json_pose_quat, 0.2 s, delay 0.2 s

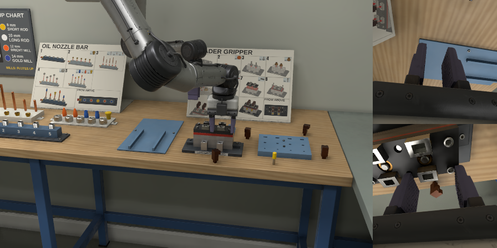R 390 -76 91, 1 0 -100, 100 -1 1, 55. L 257 156 125, 0 0 -100, -1 -100 0, 26. Base. Camera 500 -1311 573, -17 92 -36, 98 18 0
{"right": {"position": [0.390, -0.076, 0.091], "rotation": [0.001, 0.711, 0.703, 0.005], "gripper": 0.055}, "left": {"position": [0.257, 0.156, 0.125], "rotation": [0.000, -1.000, 0.006, -0.002], "gripper": 0.026}, "base": [0.000, 0.000, 0.000]}

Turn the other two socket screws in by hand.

{"right": {"position": [0.392, -0.017, 0.089], "rotation": [0.000, 0.711, 0.703, 0.001], "gripper": 0.054}, "left": {"position": [0.255, 0.155, 0.125], "rotation": [0.001, -1.000, 0.006, -0.001]}}
